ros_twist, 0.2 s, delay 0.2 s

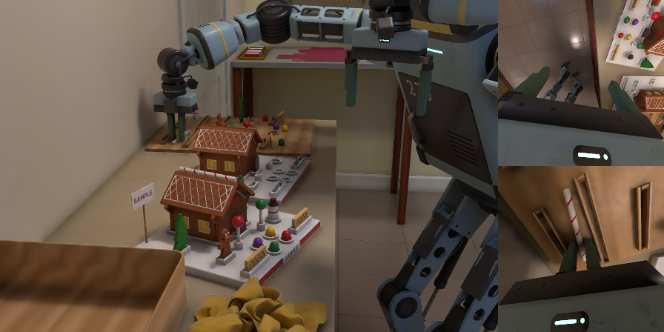R 611 -451 25, -1 0 -100, -82 58 0, 16. L 401 271 265, 0 0 -100, 64 -77 0, 110. Base. Camera 920 1105 501, -30 -89 -34, -95 32 -1

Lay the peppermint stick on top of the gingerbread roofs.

right_twist: {linear: {x: 0.000, y: 0.000, z: 0.000}, angular: {x: 0.00, y: 0.00, z: 0.00}}
right_gripper: {position: 0.009}
left_twist: {linear: {x: 0.000, y: 0.000, z: 0.000}, angular: {x: 0.00, y: 0.00, z: 0.00}}
left_gripper: {position: 0.110}
cmd_vel: {linear: {x: 0.000, y: 0.000}, angular: {z: 0.00}}
